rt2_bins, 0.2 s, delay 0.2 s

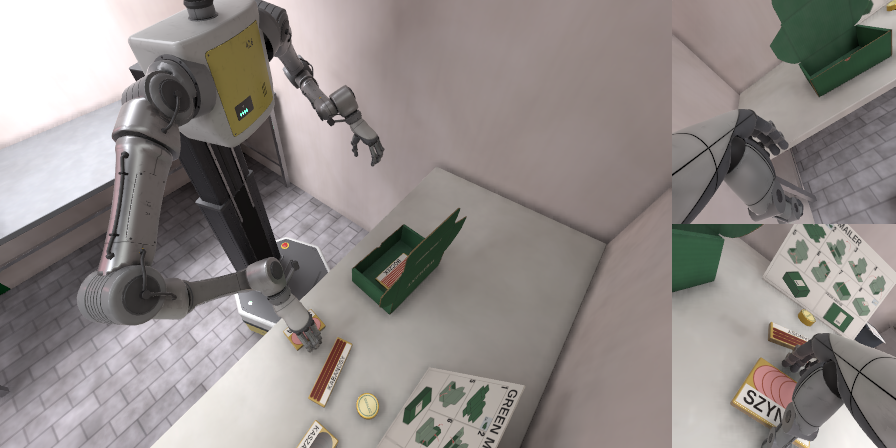R 402 -379 815, 1 -1 -100, 89 -46 1, 97, tips 9 -6 134, 25 108 136, 7 108 135, -12 108 131. L 371 273 961, 0 0 -100, -97 26 0, 69, tips 12 -8 134, 25 -93 135, 7 -94 136, -11 -94 131. Base. Camera 655 -650 1723, -27 58 -77, 93 37 -5

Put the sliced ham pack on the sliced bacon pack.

0 128 128 128 128 128 128 66 129 134 128 128 122 128 128 122 129 128 123 128 128 128 128 128 128 128 84 128 128 128 128 128 128 128 128 128 128 128 128 128 128 128
